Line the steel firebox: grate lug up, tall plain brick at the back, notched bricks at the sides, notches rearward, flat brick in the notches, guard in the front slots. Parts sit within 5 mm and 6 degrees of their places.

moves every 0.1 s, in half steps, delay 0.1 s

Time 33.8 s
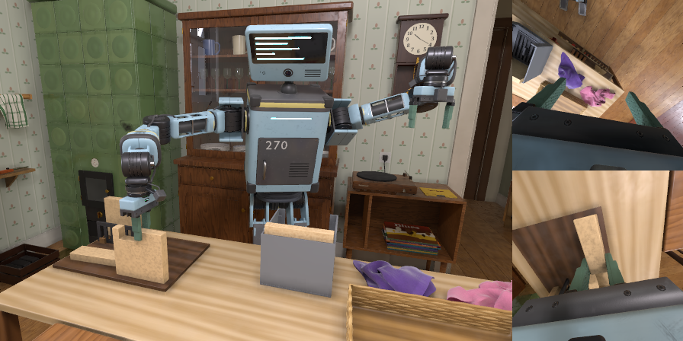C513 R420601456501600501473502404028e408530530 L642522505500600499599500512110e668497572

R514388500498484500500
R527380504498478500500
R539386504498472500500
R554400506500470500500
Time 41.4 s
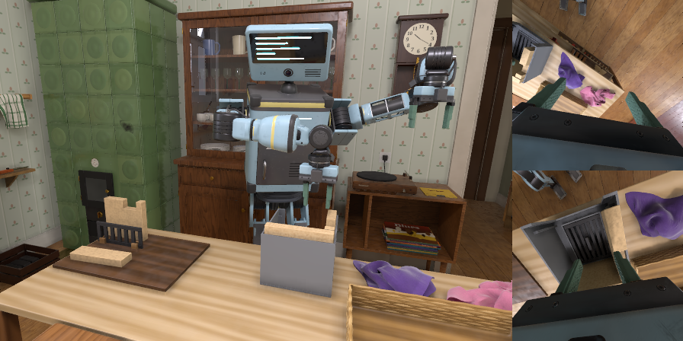C513 R547582479500600500593500464058e476524503 L642522505500600499599501512110e668497572

R395500528502526500500e392492508
R395500528502526500500
R397502528500526502500
R397500528500526502500
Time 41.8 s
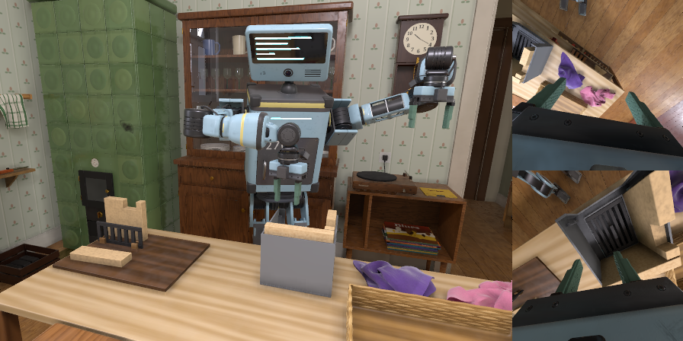C513 R524582486501600500584500446058e451522505 L642522505500600499599501512110e668497572

R397500528502526500500
R397500528502526500500
R397500528500526500500
R395500528500526500500
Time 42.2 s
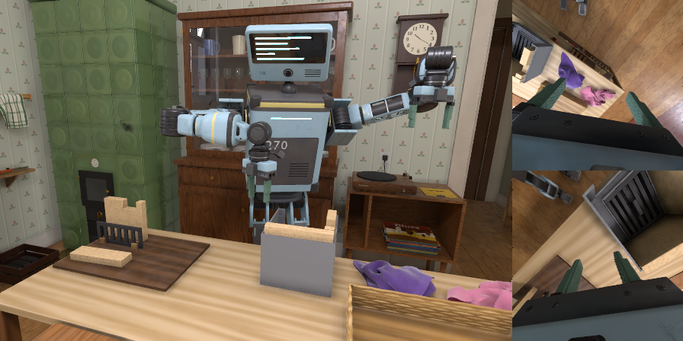C513 R501582491501600500572500431058e429522513 L642522505500600499599501512110e668497572

R397500528500526502500e415494565
R397500528500526502500
R397498528502526500500
R395500528502526500500
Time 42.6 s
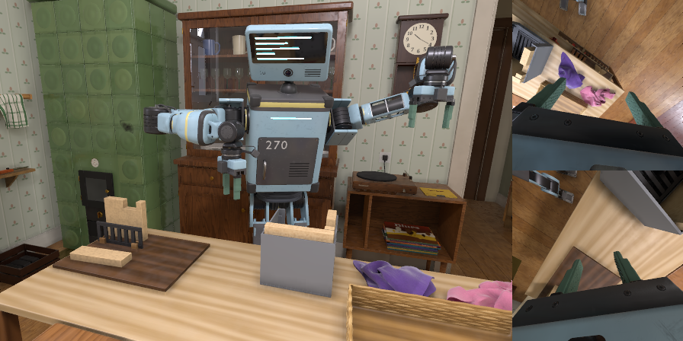C513 R478582498501600500557500418058e410521528 L642522505500600499599501512110e668497572

R395500528500526502500
R397500528500526502500
R397500528500526500500
R397500530500526500500
